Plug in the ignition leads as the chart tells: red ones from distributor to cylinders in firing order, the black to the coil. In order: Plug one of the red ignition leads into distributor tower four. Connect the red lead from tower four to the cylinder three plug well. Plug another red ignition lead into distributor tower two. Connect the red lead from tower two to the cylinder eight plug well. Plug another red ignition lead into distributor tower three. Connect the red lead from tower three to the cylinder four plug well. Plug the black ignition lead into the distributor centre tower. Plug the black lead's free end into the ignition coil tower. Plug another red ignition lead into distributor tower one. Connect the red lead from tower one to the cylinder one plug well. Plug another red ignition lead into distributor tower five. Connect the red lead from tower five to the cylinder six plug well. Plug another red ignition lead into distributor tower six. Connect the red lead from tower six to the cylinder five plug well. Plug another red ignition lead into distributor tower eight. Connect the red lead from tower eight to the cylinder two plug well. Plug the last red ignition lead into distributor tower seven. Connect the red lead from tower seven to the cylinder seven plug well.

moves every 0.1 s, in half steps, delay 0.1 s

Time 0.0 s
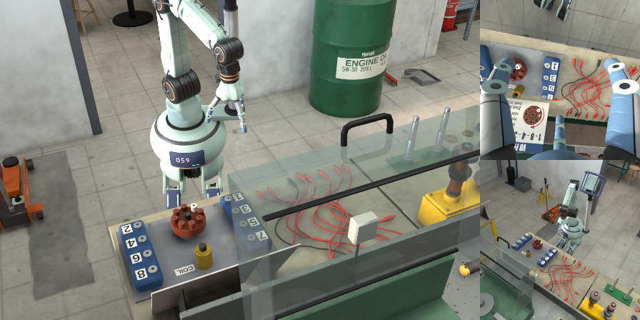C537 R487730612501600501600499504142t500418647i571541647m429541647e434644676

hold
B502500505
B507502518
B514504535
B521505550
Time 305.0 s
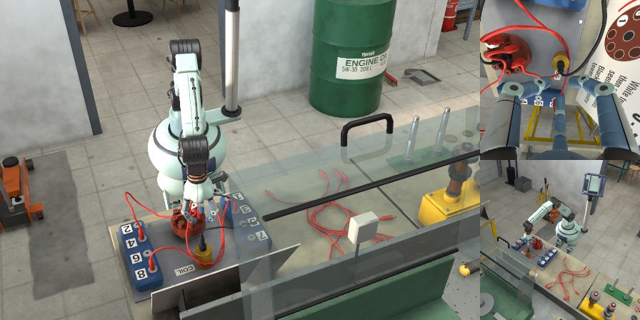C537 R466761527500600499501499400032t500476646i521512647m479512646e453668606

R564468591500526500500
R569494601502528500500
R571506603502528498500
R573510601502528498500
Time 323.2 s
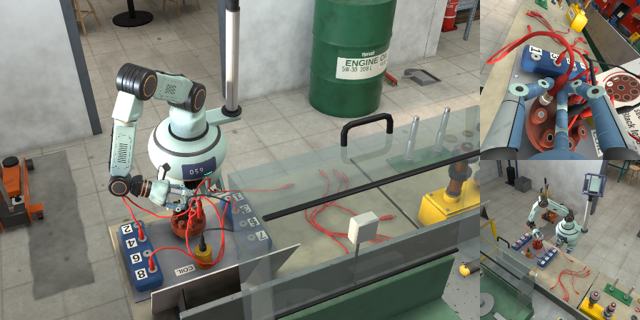C537 R452786569593536504505500400009t500481647i508508645m496507642e414684595

R492514498500500500500
R494512498
hold
R500508500
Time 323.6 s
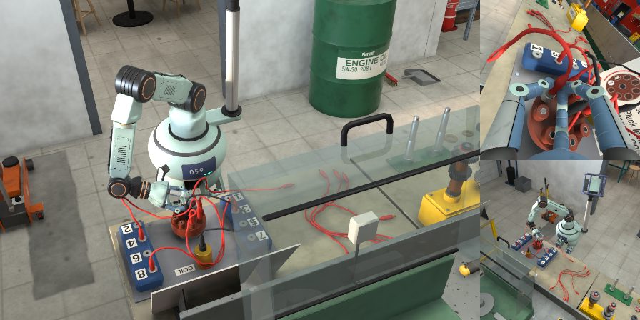C537 R451787569593536505505500400009t500481647i508508644m496507642e413686594

R498508502
R496508504
R494508500i490491493m504492495
hold
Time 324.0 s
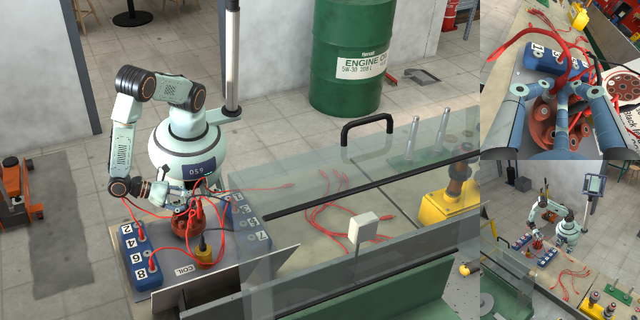C537 R451788570593536505505499400009t500482647i508508644m497508642e413685595

hold
R498506498
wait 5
Rt500508497i495496497m502495498
Rt500499500i499500500m501500500
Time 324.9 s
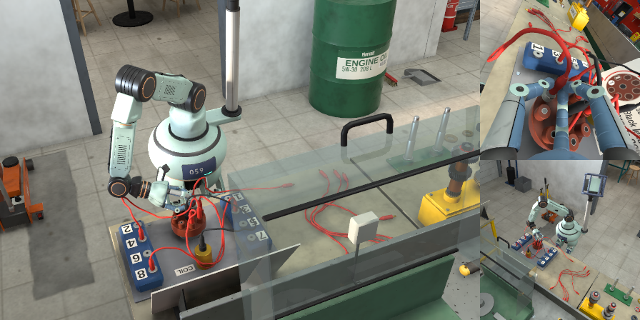C537 R451788570593536505505499400009t500482647i508508645m497507642e413685595

R498506498t500498500i502501500m498501500
R498506498500500502500t500496500i503502500m496502500
R500504498500500506500t500494499i507503500m487505502
R500502498500500508500i507503501m481507504
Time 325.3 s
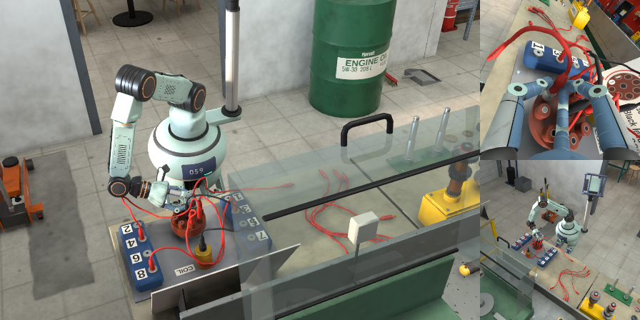C537 R450788570592538504505499400014t500478648i512510645m498508641e413685595

R500500500501500514500t500498499i507502501m477508505
R502500500501500520500t500501500i505501501m477507505
R504500500499498528500m479505504
R504498502500496534500t500501500m482503502
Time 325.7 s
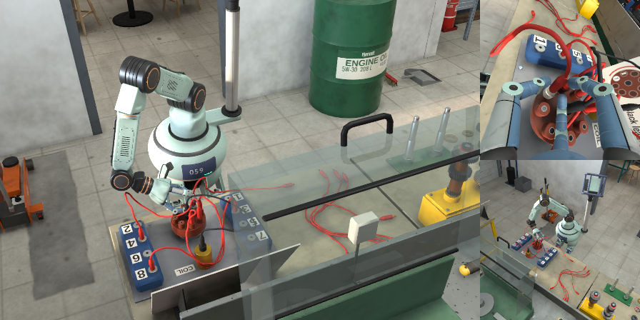C537 R451788570586550504505499400031t500475647i519512646m482514645e417679598

R504496500500496534500m486501502
R506496500498496536500i502500500
R506496500498494536500m496499501
R506496502498494536500m504498500
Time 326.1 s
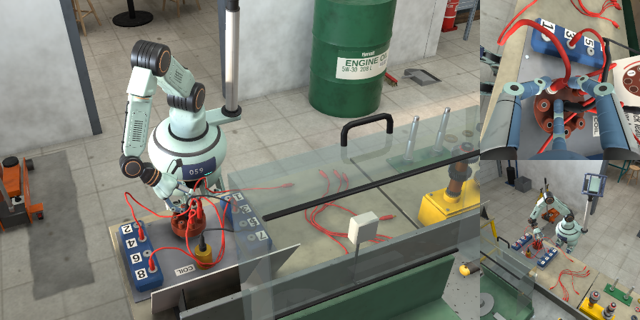C537 R451787570570572506509499400039t500476647i519511646m467515648e426669605

R508496500496492536500i503501501m511498499
R510496502496492536500i503502502m511498499
R510498502496492536500i504503502m508498499
R512500501496490536500i505503503
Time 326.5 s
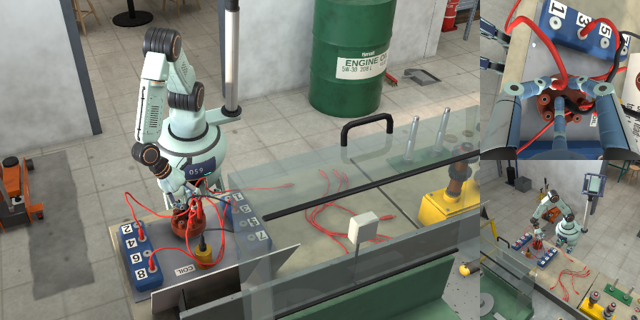C537 R451786570548587506514499401032t500476647i518510645m476513647e435661613

R514504503496488538500i506503503
R514506503496488538500i508503504
R514508503494488536500i511504504m501500500
R514510501494488534500i513505504
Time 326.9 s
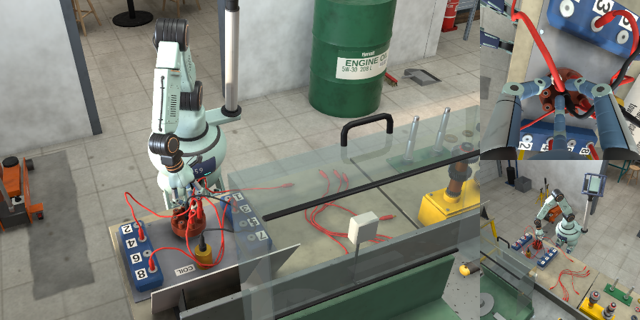C537 R452786571524597504522499402028t500476647i515509645m479512647e443656620

R512504499495490528500
R506500500495492522500i502502500
R502500502495494518500i496499499
R502500502497496512500i495498498
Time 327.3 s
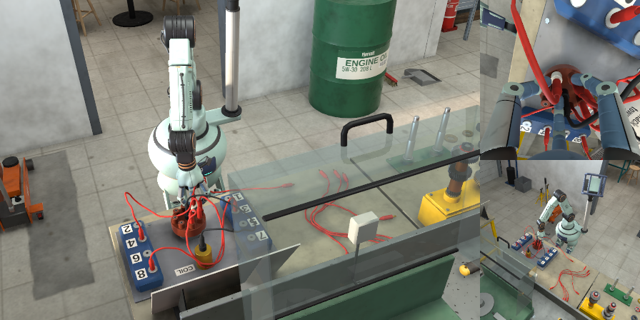C537 R453787571504600501528499404036t500476647i526514648m478510647e448655623

R502498500498498506500m502503500
R500500500500498502500
R500500500
Ri499500500m502503500
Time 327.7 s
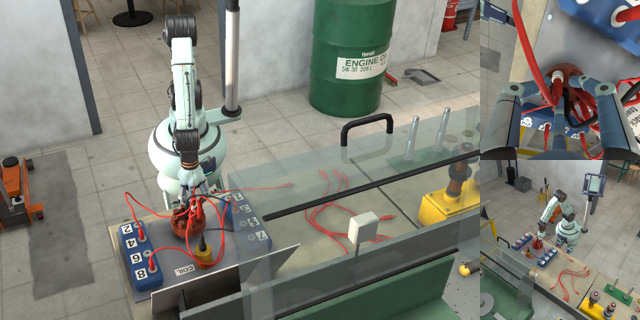C537 R453787571500600500530500405033t500476647i522512647m479511647e449655624

Rm502503500
Rm502504500
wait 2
R500500498t500505500i491495500m506499500
R498500500m505498500
R498500500t500505500i496497500m505498500
Rt500505500i496498500m506498500
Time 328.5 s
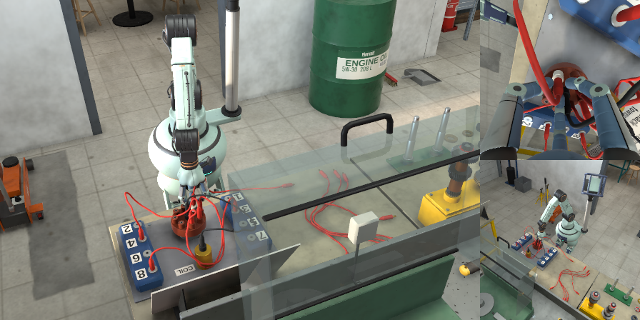C537 R453786571500600500530500405022t500480647i514509647m482510647e449655624

Rt500505500m505498500
Rt500504498i494497497m505497497
Rt500510494i486492491m513492491
Rm511493493
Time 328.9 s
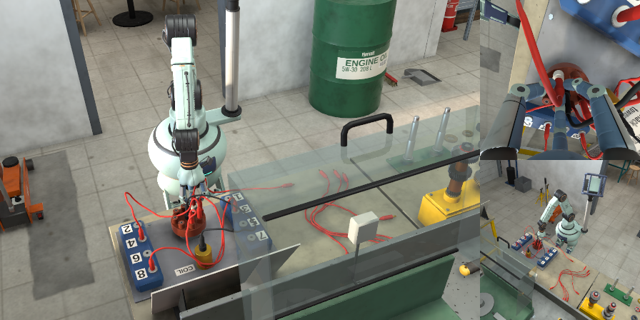C537 R453786571500600500530500405013t500483647i512507646m488507646e449655624

Rt500512494i485491491m512493493
Rt500518490i478487484m519489487
Rt500523486i473484478m524486481
Ri474484479
